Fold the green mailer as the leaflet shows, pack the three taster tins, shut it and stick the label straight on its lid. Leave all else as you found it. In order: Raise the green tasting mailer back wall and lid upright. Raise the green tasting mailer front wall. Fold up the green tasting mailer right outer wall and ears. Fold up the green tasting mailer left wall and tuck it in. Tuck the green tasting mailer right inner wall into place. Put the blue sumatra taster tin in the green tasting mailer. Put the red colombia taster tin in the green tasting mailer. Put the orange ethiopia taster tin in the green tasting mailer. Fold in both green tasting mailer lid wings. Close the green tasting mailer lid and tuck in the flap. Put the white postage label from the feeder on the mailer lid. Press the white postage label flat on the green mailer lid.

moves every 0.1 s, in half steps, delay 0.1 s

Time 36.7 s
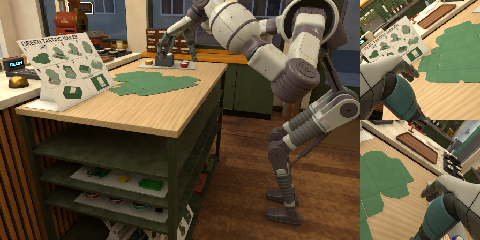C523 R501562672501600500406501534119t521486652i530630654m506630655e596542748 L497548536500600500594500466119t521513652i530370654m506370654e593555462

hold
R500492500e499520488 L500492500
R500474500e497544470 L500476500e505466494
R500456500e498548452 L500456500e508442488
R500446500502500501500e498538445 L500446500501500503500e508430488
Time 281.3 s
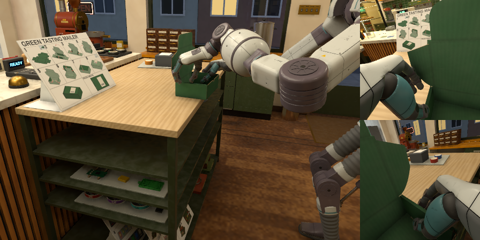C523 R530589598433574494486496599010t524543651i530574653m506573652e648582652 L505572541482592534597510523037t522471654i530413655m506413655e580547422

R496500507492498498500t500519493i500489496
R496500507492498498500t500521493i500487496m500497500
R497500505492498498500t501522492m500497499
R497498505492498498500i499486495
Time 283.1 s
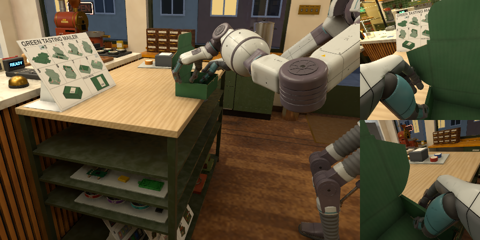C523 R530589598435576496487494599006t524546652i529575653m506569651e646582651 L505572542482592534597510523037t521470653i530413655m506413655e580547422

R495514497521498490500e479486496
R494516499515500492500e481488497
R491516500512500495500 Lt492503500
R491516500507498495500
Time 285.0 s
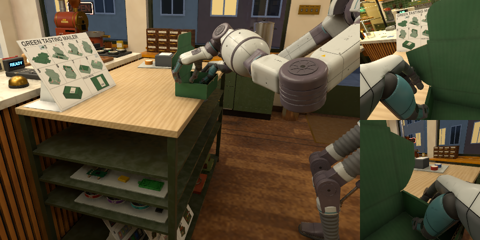C523 R529591598439579507486480597012t527543651i530580653m506571651e641579649 L505572541482592534597510523037t521471653i530413655m506413655e580547422

Rt495494502i499499501
hold
Rt499500500i500501500 Lt493503500
Rt499499500i500499500
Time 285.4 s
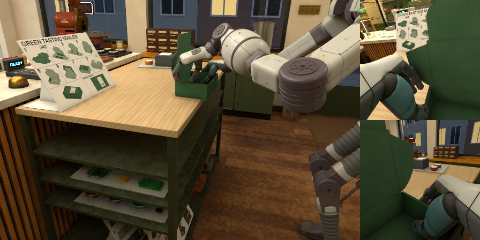C523 R530590598439579507486480597021t522538653i529580654m506578654e641579649 L505572541482592534597510523037t521470653i530413655m506413655e580547422

hold
Rt499499501
Rt499495501i500502500m500504501
R496500498t499491501i500506501m500507501
R496496498t499489500i500507500m500508500
R496492498t499490500
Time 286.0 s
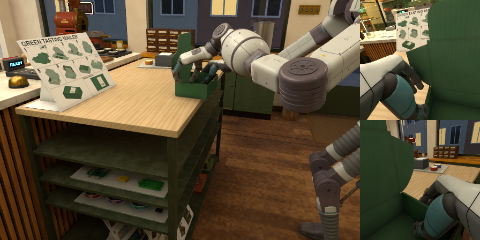C523 R530590598439579507486480597030t521532654i529583655m506583655e641579649 L505572541482592534597510523037t521470653i530413655m506413655e580547422

R496484500t500493500
R493456501500494496500t501500500e486478511
R491428500502488492500t501503499e477462520 Lt493504501
R490424502501480489500e478456527
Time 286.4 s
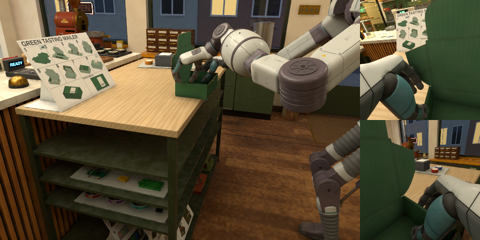C523 R529583598440580506483480597041t521526654i529586654m506587654e640577650 L505572541482592534597510523037t521470653i530413655m506413655e580547422

R491444500501476485500t500503500e486462529 Lt494504501
R490458502502474483500e492464529
R487462503502472483500e496464530
R490476511502470483500e507466535
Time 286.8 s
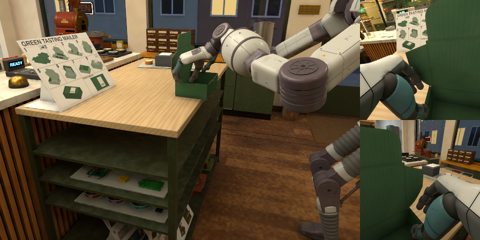C523 R529572597448585498466481592037t521529653i529587654m506587654e636569655 L505572541482592534597510523037t521470653i530413655m506413655e580547422

R494486517501470485500e514470539
R496498525501472485500e523472543 Lt494505500
R496504530501474485500
R495516522501482489500 Lt494505500
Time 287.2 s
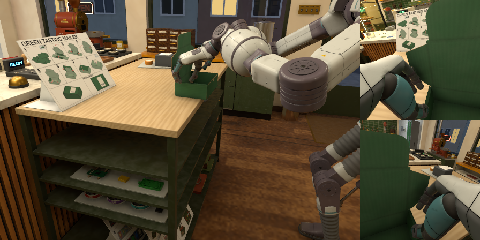C523 R529569601459591490446485583037t521529653i529587654m506587654e638563663 L505572541482592534597510523037t521470653i530413655m506413655e580547422

R497530510
R498534499
R496530500
R496528500 Lt494505500
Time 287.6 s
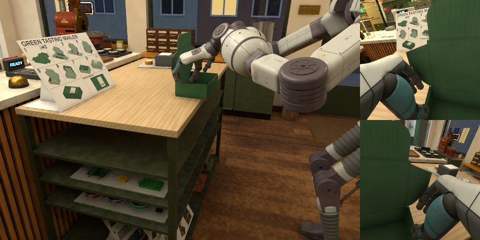C523 R529573602463592488441487580036t521530653i529587654m506587654e642562666 L505572541482592534597510523037t522471653i530413655m506413655e580547422

R496530500
R493530501t499498500
Rt498496500
Rt498495501
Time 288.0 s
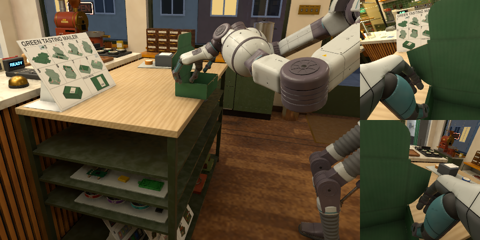C523 R529574602462592487441488580034t523532652i529587654m506587654e643563666 L506573541482592534597510523036t522470653i530413655m506413655e580547422

Rt497495501
Rt497495502
Rt496494502 Lt493506501
Rt496493502
hold
R491528500t495492501
R491520500 Lt493507501
R494504499t495492501e495496502
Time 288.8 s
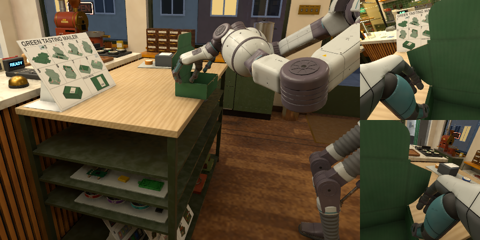C523 R529574603463592486441488580035t523532653i529587654m506587654e643563666 L505572541482592534597510523036t522470653i530413655m506413655e580547422

R495498497t495491501e491492500
R496496496t496491501
R496504494
R496516496
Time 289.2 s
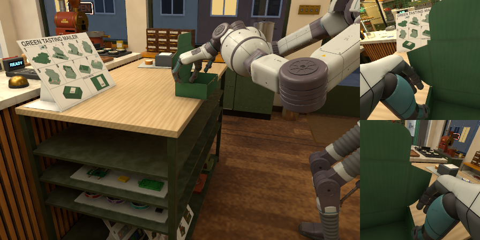C523 R529573602463592487441487580041t518525654i529587654m506587654e642562666 L505572541482592534597510523038t522471654i530413655m506413655e580547422

R496528498t500498500 Lt493505500
R496536500t501499500
R494540499
R491538500t500499501
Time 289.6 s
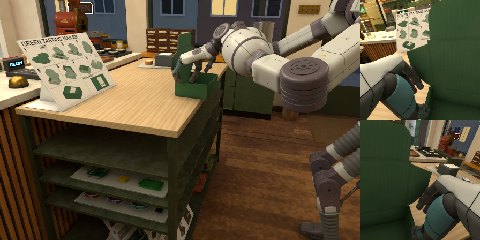C523 R530573602463592487441488580039t520527653i529587654m506587654e642563666 L506572541482592534597510523036t522470653i530413655m506413655e580547422

hold
hold
Rt499497501 Lt493508501
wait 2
Rt500497501 Lt492508500
hold
Lt492509500
hold
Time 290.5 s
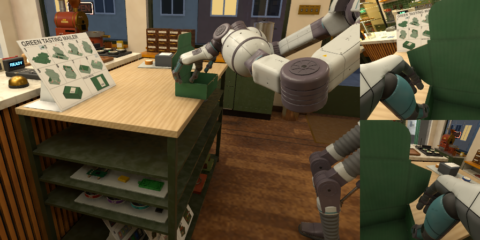C523 R530573602463592485440489580037t521529653i529587654m506587654e643563666 L505573541482592534597511523037t522470653i530413655m506413655e580548422

L494524499
L494514499
L496502500
L497488501e495486497
L503476504500504500500
L516470522503514499500t504496501
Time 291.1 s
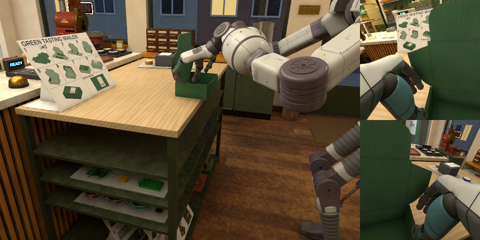C523 R530573602464592485440489579038t521529653i529587654m506587654e643563666 L506570541481592534597511523044t515478653i530413655m506413655e580547422

L528474543506526496500t506494500
Rt501498501 L534480557510534494500t506494500
L531484558511536492500
L526492551511536492500t501498500e496492498
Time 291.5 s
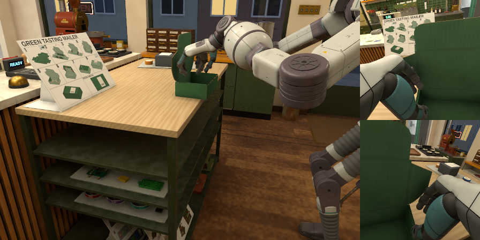C523 R530573602464592485440489580038t521528653i529587654m506587654e643563666 L513564550490591540600508506039t521472653i530413655m506413655e579545421

Rt501499501 L519500543510536494500e498490495
L512508538510536494500
L510512534511536492500
L506516532511536492500
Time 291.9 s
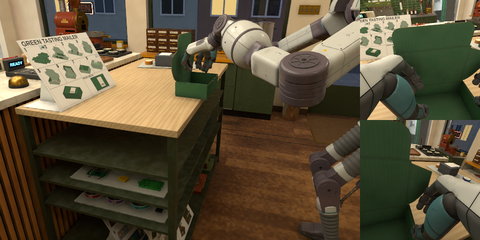C523 R530573602464592485440489579038t521529653i529587654m506587654e643563666 L519563558505589546598505481038t521471653i530413655m506413655e579543421

Rt501499501 L503518533511536492500
L503520535513536493500
L503522535513534493500
L503530535510532494500
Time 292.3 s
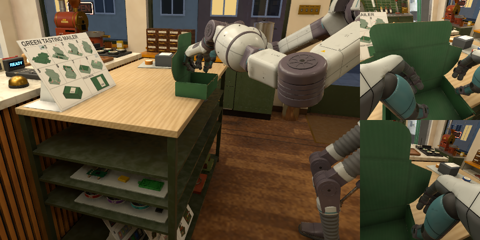C523 R530573602464592485440489579038t521529653i529587654m506587654e643563666 L522565565521585549590503457038t521471653i530413655m506413655e578544422

L505542538507526495500
R488532501 L511564546504516496500e496528530
R490528502 L516584553e501538534
R490522502 L515594555e504546536
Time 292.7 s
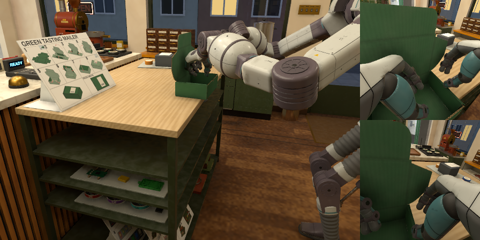C523 R530573602464592486440489580038t521529653i529587654m506587654e643563666 L525574573531582548583502444038t521471653i530413655m506413655e577548428

R491520500t502499501 L516590553e508546538
Rt502500501 L513560545e503534533
R494520499 L511528537e498520526
L505508521e497508514
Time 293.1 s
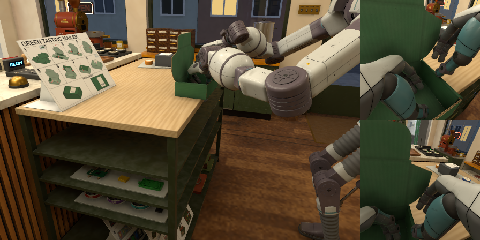C523 R529573602464592486441488580037t521530654i529587654m506587654e642563666 L528588583531582548583502444038t521471653i530413655m506413655e577556435

R494518499
L499504502
R494518499502502501500
hold
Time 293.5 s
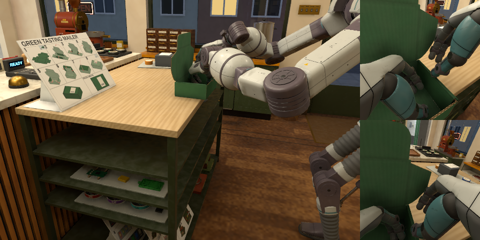C523 R529573602463592487441488580036t523530654i529587654m506587654e642563666 L529589585531582548583502444037t521471653i530413655m506413655e577557437

Rt500497500 Lm499499500
L499504506
Rt499496500 L502502514
L503502517
L502504514
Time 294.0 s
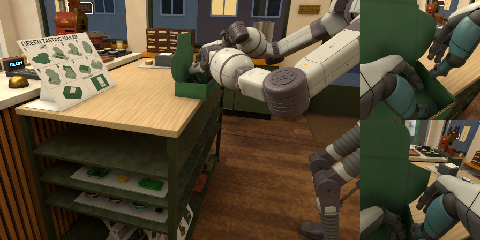C523 R529573602463592487441488580036t523530653i529587654m506587654e642563666 L529589586531582548583502444038t521471654i530413655m505413654e577557438

Rt498496500 L502504510
L504504511
L504504511m501500500
Li501498501
